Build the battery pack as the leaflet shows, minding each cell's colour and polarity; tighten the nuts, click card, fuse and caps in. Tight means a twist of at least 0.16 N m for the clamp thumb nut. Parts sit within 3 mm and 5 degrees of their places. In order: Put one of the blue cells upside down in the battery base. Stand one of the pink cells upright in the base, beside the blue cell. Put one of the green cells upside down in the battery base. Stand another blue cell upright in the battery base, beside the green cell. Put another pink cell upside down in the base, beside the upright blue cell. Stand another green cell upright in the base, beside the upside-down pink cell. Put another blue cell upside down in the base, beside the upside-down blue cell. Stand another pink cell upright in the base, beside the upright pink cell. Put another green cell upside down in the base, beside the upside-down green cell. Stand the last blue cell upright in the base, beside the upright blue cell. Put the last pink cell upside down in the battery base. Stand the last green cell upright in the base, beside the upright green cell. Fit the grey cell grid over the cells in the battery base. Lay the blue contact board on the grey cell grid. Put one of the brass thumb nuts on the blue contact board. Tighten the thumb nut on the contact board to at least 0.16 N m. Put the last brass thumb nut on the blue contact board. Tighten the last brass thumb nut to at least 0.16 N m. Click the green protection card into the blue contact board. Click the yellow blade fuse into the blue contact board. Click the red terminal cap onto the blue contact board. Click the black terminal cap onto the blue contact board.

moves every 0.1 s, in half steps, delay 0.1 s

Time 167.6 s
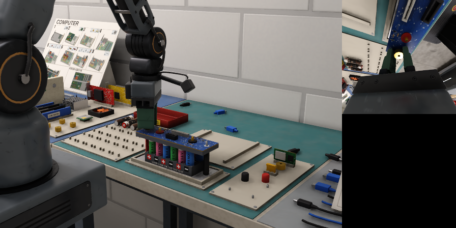C517 R485582496500600500475500403020e455468450

R500500500500608500500
R500500500498568500500
hold
R500500500500504500500
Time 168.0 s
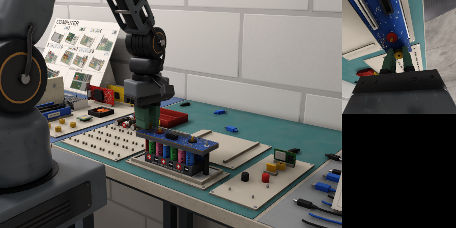C517 R485582496500600500423500436019e455468450

hold
R500500500500508500500
R500500500500550500500
R500500500500584500500
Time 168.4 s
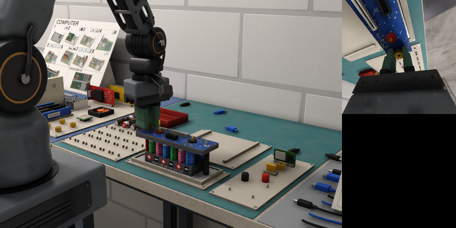C517 R485582496500600500419500442019e455468450

R500500500500562500500
R500500500500524500500
hold
hold
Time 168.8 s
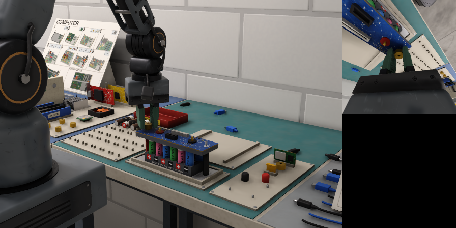C517 R485582496500600500403500474019e455468450

R500502500500502500510
R500502500500502500509
hold
hold
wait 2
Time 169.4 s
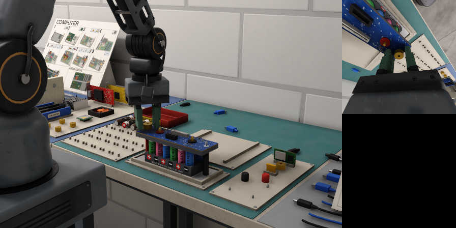C517 R485583496500600500403500475029e455469450

hold
hold
R508464501500494500500
R521434505500482500500
R559448511500452500500
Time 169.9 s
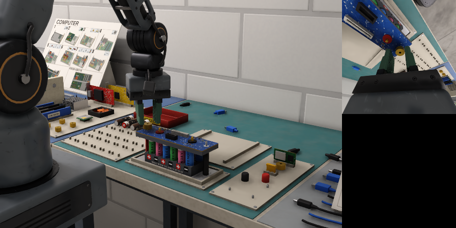C517 R487578496500600500404500471028e454468449

R597482515500420500500
R618504511500406502500
R619512501500402500500
R619518490502402500500
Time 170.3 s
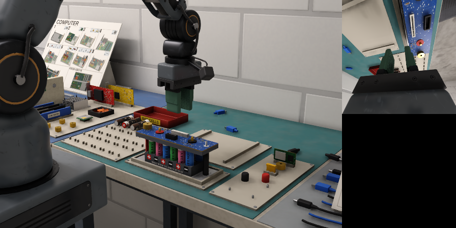C517 R508574498500600500437500423028e461470449

R620522483502402500500
R620524472500402500500
R617526464500402498500
R612528455502404498500
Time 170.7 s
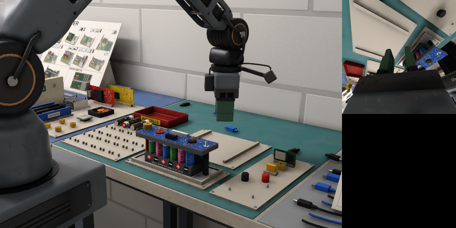C517 R534578493499600500506500400028e476481451

R608530446502406500500
R598540441500410500500
R586552443500420498500
R555562460500448498500
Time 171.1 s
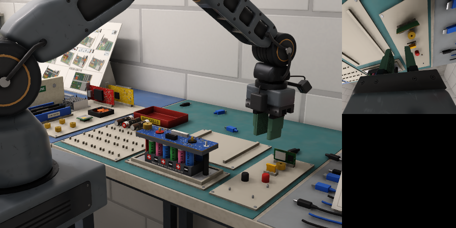C517 R557586481499600500568500427028e490493447

R523564481500476498500
R505542497500492498500
R500514500
hold
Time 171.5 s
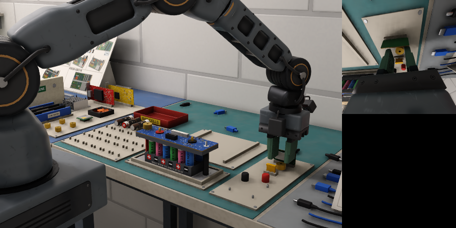C517 R562596477500600500580500440028e496503446

hold
R500510498
R500520498
R502522498
